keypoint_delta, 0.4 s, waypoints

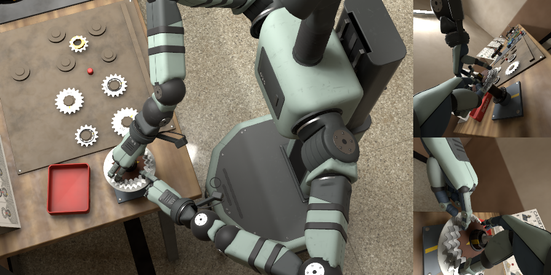R -169 1484 523, -14 98 11, -66 -1 -75, 81, tips 13 -7 104, 20 89 104, 5 88 105, -8 34 55. L -107 1515 461, -38 88 29, 69 48 -53, 0, tips 27 -65 79, 24 -93 102, 4 -34 54, -8 -32 49. Base. Camera 2453, 1 93 37, 100 -1 0

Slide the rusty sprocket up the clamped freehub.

R500500500489500488510500512t500509502i499493502m500495501r500500497 L499501500502502499502502499t501499500i499506502m500500500r500500501 B500500500
